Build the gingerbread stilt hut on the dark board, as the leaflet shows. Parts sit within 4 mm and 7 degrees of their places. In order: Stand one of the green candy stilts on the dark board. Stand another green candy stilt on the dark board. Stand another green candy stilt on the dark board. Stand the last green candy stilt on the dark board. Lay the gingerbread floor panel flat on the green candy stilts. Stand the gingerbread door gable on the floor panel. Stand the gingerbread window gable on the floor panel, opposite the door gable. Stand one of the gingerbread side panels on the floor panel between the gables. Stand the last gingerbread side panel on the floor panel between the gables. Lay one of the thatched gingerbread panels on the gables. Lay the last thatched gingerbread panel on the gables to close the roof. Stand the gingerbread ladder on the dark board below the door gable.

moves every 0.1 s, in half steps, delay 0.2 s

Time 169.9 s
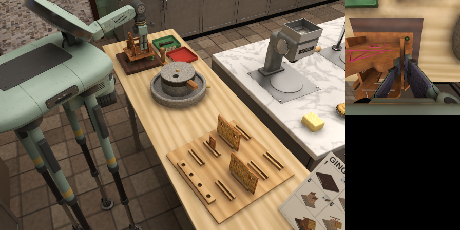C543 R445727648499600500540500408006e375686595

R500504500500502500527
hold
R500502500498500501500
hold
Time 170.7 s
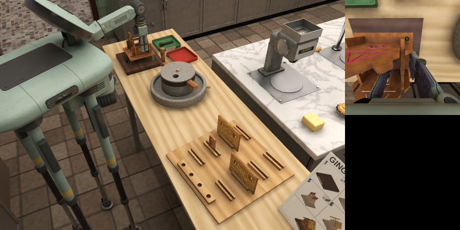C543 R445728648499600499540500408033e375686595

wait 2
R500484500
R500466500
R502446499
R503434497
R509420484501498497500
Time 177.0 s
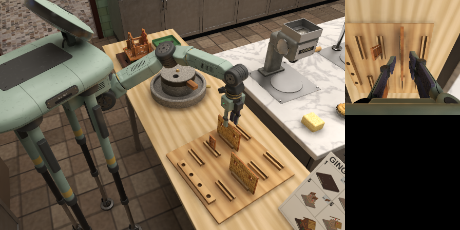C543 R552726475499600500586500552033e488676537

R499518498
hold
hold
R500498500500500500467
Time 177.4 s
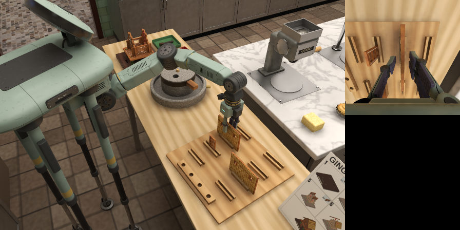C543 R552732476499600500586500552033e488679539

hold
hold
hold
hold
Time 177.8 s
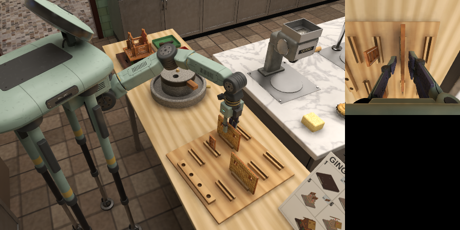C543 R552732476499600500586500552026e488679539

hold
hold
hold
hold
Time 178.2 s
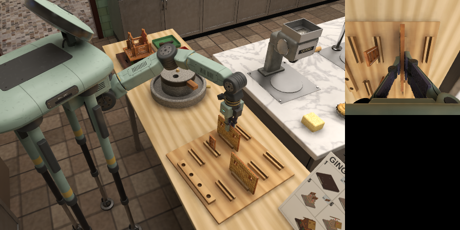C543 R552732475499600500586500552007e488679539

hold
R500484500
R501466502
R498444507501504497500
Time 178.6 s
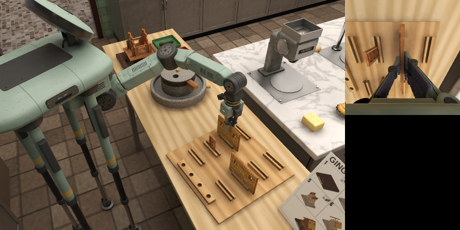C543 R552732476499600500586500552006e488679539

R497432514503508497500
R492422533507518497500
R486418553511528496500
R482422569513534495500
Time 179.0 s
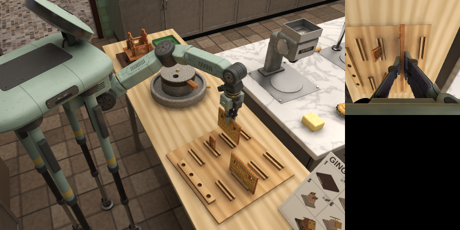C543 R552720478501600502588498548006e487674538

R479426577512536493500
R474434581512536493500e467486558
R471438586512538493500e466492563
R469442592513538495500e455486565
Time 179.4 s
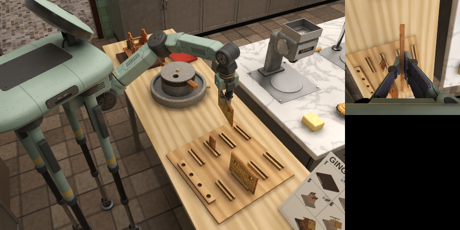C543 R548704492507599509596491525006e479666544

R466444593511536496500e444478565
R460446595510536494500e437482570
R458450596510536494500
R457454598510534494500
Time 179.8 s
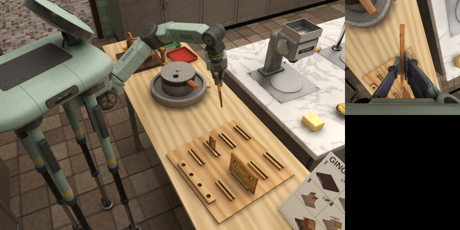C543 R541692511515598514599485497006e470663558

R457456598509534496500
R456458597507532497500
R453460600507530497500e435514558
R451464599507528497500
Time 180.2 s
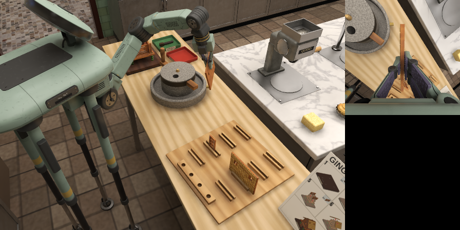C543 R531682531524596516594482471006e455661572

R449468600508528499500
R448470598508528499500e426510542
R447472600506526500500
R446474598507524502500
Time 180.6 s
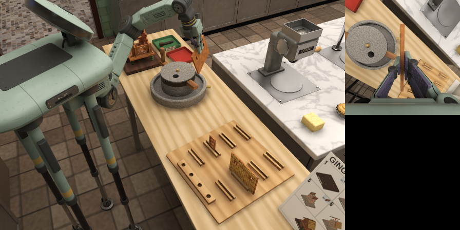C543 R521675552529594515585482451006e441664584

R446476598507524502500
R445478597508522503500
R442480598508520503500e436506517
R440482599509520505500e422490505
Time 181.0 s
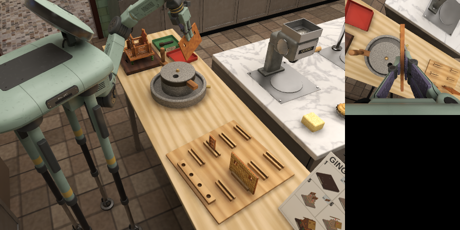C543 R508669575531594514574485434006e423669592

R438484599509520505500e428492502
R439486597509518505500
R440490599511516506500e447500501
R437492598512516508500e444490494
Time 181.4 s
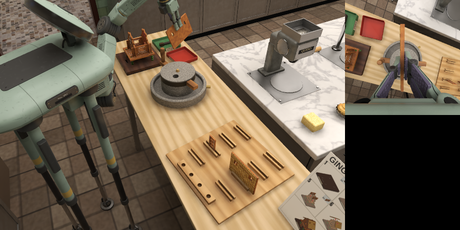C543 R497666593531594515565490425006e412668593

R436494594513514510500e452492493
R434498595513512510500
R434502599513512512500
R435504596513510512500
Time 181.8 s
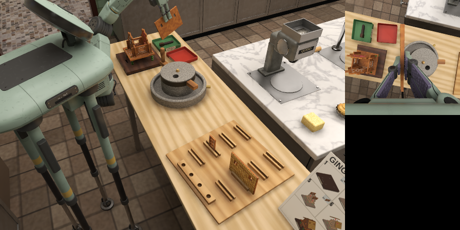C543 R483664613527595519557500418006e402667593

R433506593516510513500
R432508591517508515500
R431512592517506517500
R431518593518506519500
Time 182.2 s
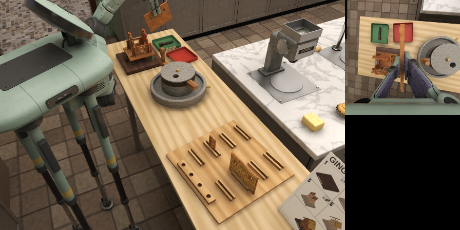C543 R469666633520595526550513414006e395668592

R429522592521504520500
R429528588523502521500
R430534585524500523500e468518502
R429542582525498527500e467524502
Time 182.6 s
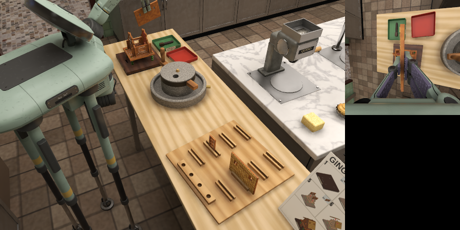C543 R454670653508592537544530415006e390669591

R431552576526498528500
R438562561526496528500
R447574545526494528500
R462586519524492527500
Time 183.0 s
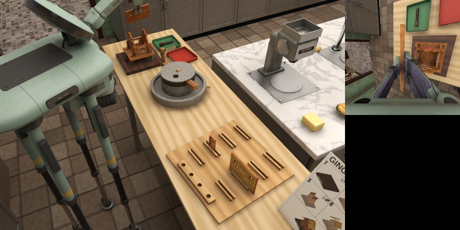C543 R439679669491585553537552423006e382673591

R479586495518494523500
R495576476512496515500
R505560468505496507500
R510540470501498502500
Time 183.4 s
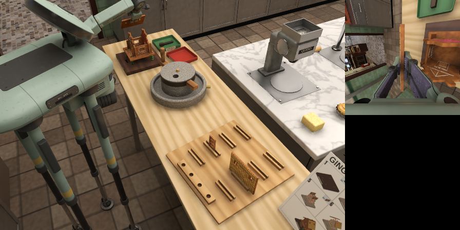C543 R432697672474572564529569434006e373679591

R510526477
R506514487
hold
hold
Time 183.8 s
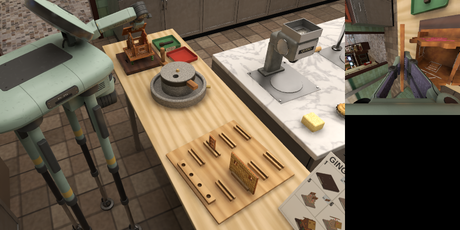C543 R433704666472571565528571435006e370682591

hold
R503500497
R502502495
R504504494
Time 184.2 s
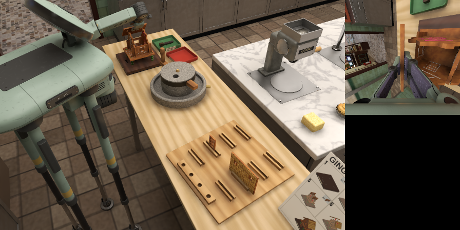C543 R433705666472571565528571435006e370682591

R502504495
R502504495
R502504495
R502506495
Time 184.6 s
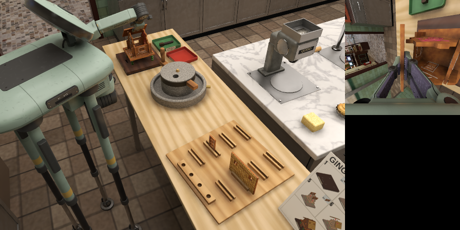C543 R434706665472571565528571435006e370682591

R502506495
R502506495
R502506493
R503508492
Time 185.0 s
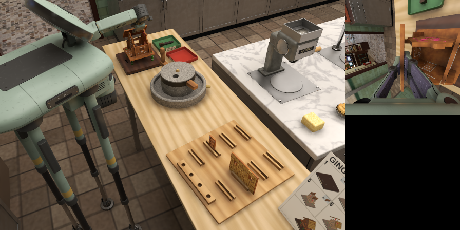C543 R435707664472571565528571435006e370682591

R503508492
R502506493
R502506493
hold
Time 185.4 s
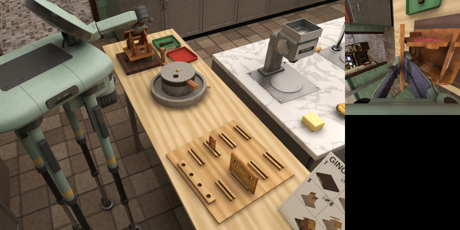C543 R435708662472571565528571435006e370683591

hold
hold
R500502500498500501527
hold
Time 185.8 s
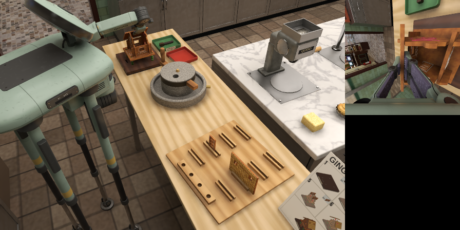C543 R435709662472571565528571435006e370683591

hold
hold
hold
hold
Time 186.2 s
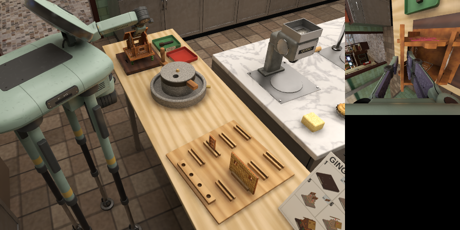C543 R435709662471571564528570435025e370683591

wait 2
R505488490
R510476477e506492500
R516462464e508486499
R520458451499502498500
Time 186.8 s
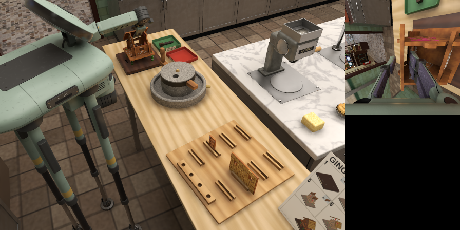C543 R436709661471571564528570435034e370683591

R524464430493510494500
R524480409487518490500e477482481
R526492395482524488500e466480473
R530498390482528486500
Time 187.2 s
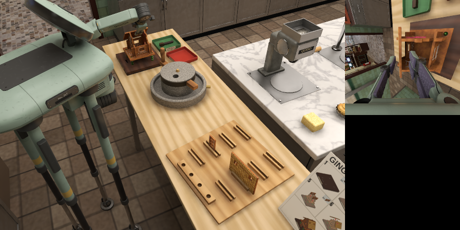C543 R440701651475572564527569433034e370679590

R534502388479528485500
R534504390480528486500e476494482
R538506393480528488500e481490484
R540506388482530488500e490504495
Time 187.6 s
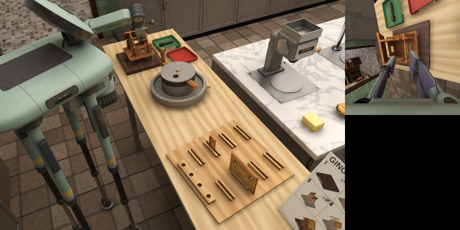C543 R446700628494581558520558421034e364678586

R544508388482530486500
R545510390482530488500
R546508392482530488500
R547508389482530488500
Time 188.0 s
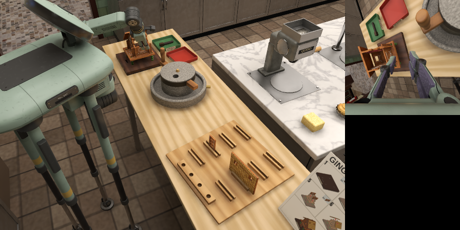C543 R454701606512587547507547412034e362679584

R548508391483528489500
R548508393483528489500
R549508395483528489500
R551508394483528489500
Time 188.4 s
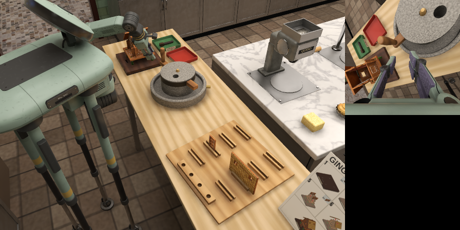C543 R463702583528590534492537408034e366681588

R551510394484528491500e569512533
R553508393484528491500e578512534
R554508395483528489500e576510528
R555508395483528489500
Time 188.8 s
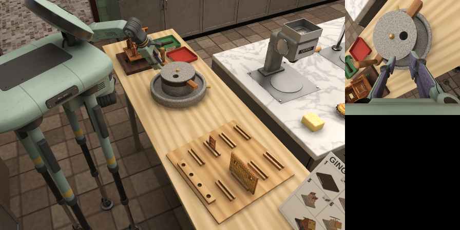C543 R474704561539590518476528407034e377681594

R556510396483526489500
R558510396485526489500
R559510398486526491500
R557510398484526491500
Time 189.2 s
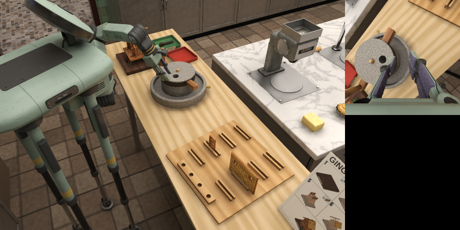C543 R485706540547589500460521411034e394681598

R559512398483524489500
R559512399483524489500
R559512399484524491500
R561512399484524491500
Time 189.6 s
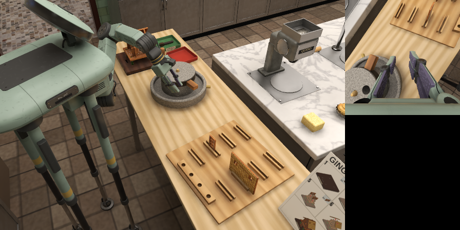C543 R498709516551584480444514418034e416678598

R562514401483522489500e596514482
R563514402481520490500e595522480
R562516405482520492500
R563516402482520492500
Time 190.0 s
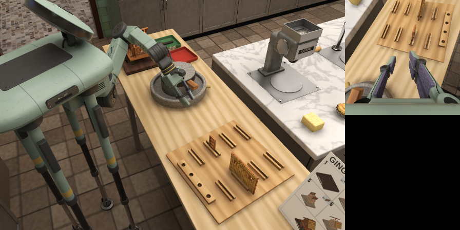C543 R510711498551579465433510426034e432679595

R563518404482520492500
R565520404482520492500
R566524405482518492500
R563526409482516492500
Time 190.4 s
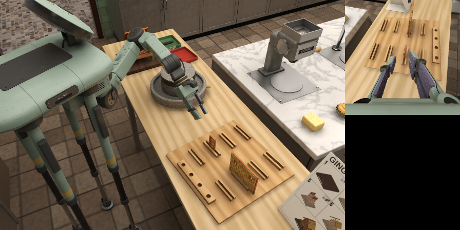C543 R522714478548571448424505435034e451684589

R559528415484512493500
R555530421487510494500
R547528434490508495500
R538528449492506497500
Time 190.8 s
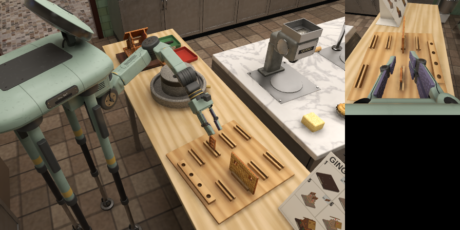C543 R535719459544562435417501445034e468692579

R527524464
R518520476
R510512487
hold
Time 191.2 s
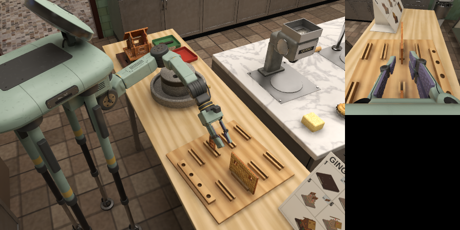C543 R543725447542558430414500449034e477698571

hold
hold
R506508489
R515518477
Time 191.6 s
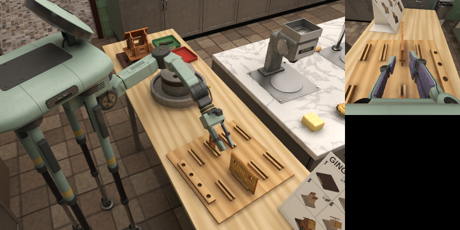C543 R544726446542558430414500448034e479699569

R521528466
R523530465
R518526469
R513520478
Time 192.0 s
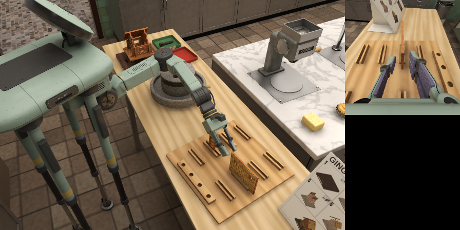C543 R547730441542558430414500448034e482700566

R506508489
R502502495
hold
R500500500500500500467
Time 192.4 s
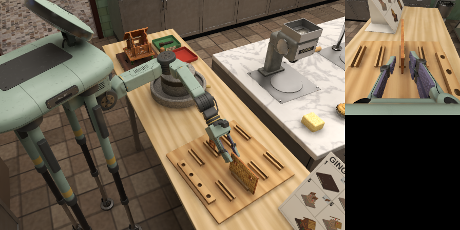C543 R550734437542558430414500448034e485702561

hold
hold
hold
hold
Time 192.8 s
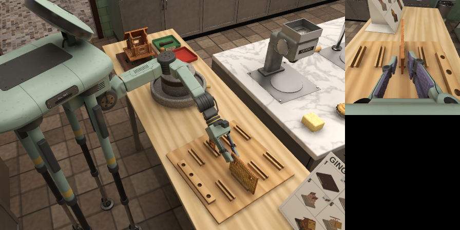C543 R550734437542558430414500448023e485702561

hold
hold
hold
hold
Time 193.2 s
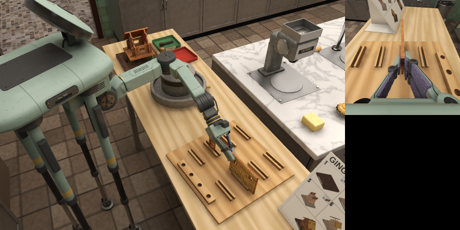C543 R550734437542558430414500448007e485702561

hold
R500484500
R500466500
R495444504
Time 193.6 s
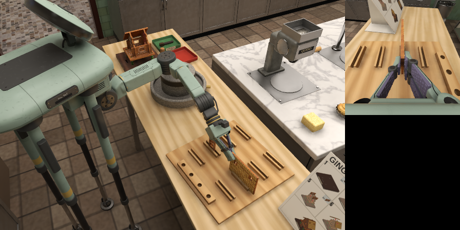C543 R550734437542558430414500448006e485702561

R489434511497498499500
R475426529494494500500
R458424546491490504500
R445430562490486506500
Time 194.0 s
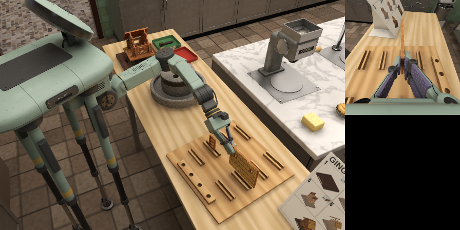C543 R548722438543557430415499447006e484697562

R439436569488484507500
R437444576487484505500
R437448580487484505500
R438454582487484505500
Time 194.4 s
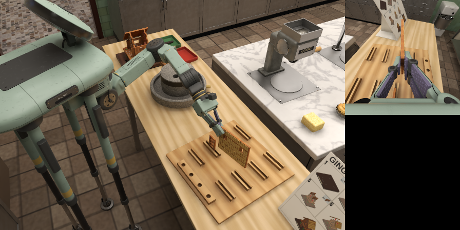C543 R535706453549552431422491438006e469690577

R437456585485482506500
R437460585485482506500
R436460589485482506500
R437462591487482505500
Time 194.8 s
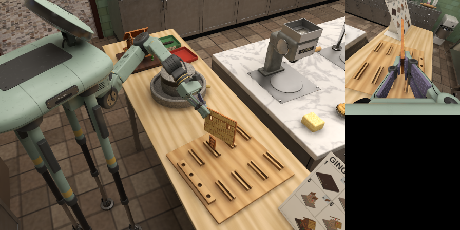C543 R523698468555548432430483431006e455689588

R440464592487482505500
R441466592487482505500
R441468592486480503500e397552532
R440470594486480503500
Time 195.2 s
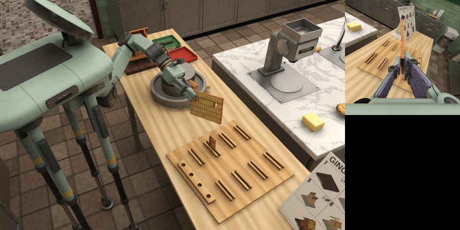C543 R510690487563544436440474424006e433694599

R442472594486480503500
R443472595486480503500
R443474595486480503500
R444474597486480503500
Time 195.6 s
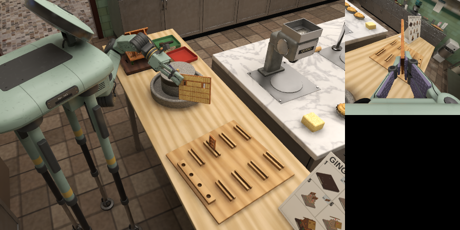C543 R498684506571540441452465419006e411705605

R444476597486480503500
R444478599486480503500
R443480602488478503500
R445482601488478503500e437550475
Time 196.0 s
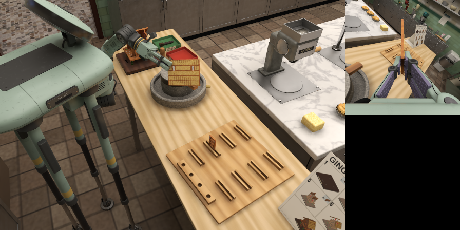C543 R485679526578536449465457417006e391717603

R446482603487478501500e444548472
R448486602487480501500
R446488603488478503500
R446490603488478503500
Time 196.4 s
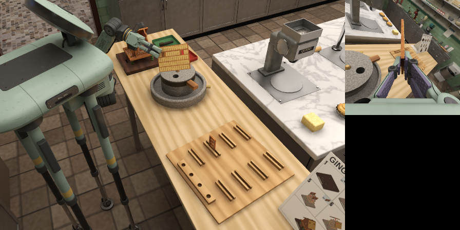C543 R474676547585533458479449417006e377728598

R446492605488478503500
R448496604488480503500
R446498605489478504500
R446502605489478504500
